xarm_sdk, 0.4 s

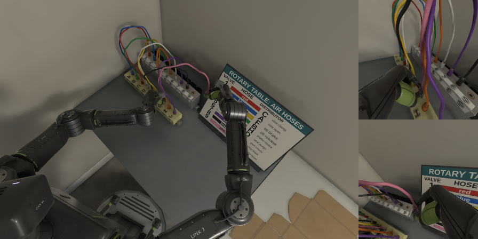R 687 -174 224, 5 70 -71, 96 -22 -15, 2, tips 16 34 124, 16 58 125, 7 45 62, -10 43 56, -22 42 51. L 644 27 86, 56 -33 -76, -48 -88 3, 0, tips 14 -36 123, 16 -58 124, 7 -45 62, -10 -43 55, -22 -42 51. Base. Camera 189 -277 1034, 38 18 -91, 45 -89 1
right.set_servo_cartesian([686.8, -174.1, 224.0, -167.9, -43.4, 68.6])
right.set_gripper_position(16)
right.move_thumb(15.6, 34.4, 124.1)
right.move_index(15.8, 57.7, 125.1)
right.move_middle(6.8, 44.9, 62.5)
right.move_ring(-10.0, 42.8, 55.7)
right.move_little(-21.8, 41.8, 51.1)
left.set_servo_cartesian([644.5, 26.7, 86.4, 178.0, -40.3, -27.3])
left.set_gripper_position(4)
left.move_thumb(14.1, -35.7, 122.9)
left.move_index(16.0, -57.6, 124.0)
left.move_middle(6.8, -44.7, 62.3)
left.move_ring(-10.1, -43.3, 55.5)
left.move_little(-22.1, -41.5, 50.8)
base.move(0.0, 0.0, 0.0)

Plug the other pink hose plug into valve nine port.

right.set_servo_cartesian([686.7, -173.8, 224.1, -167.9, -43.4, 68.6])
right.set_gripper_position(0)
right.move_thumb(17.3, 52.4, 117.4)
right.move_index(19.1, 40.1, 117.4)
right.move_middle(6.7, 45.1, 63.1)
right.move_ring(-10.1, 43.0, 55.3)
right.move_little(-21.4, 41.8, 51.2)
left.move_thumb(18.1, -48.9, 118.2)
left.move_index(18.0, -44.6, 119.0)
left.move_middle(6.8, -45.5, 62.6)
left.move_ring(-10.0, -43.7, 55.8)
left.move_little(-22.1, -42.5, 49.8)
base.move(-0.1, 0.1, 0.0)
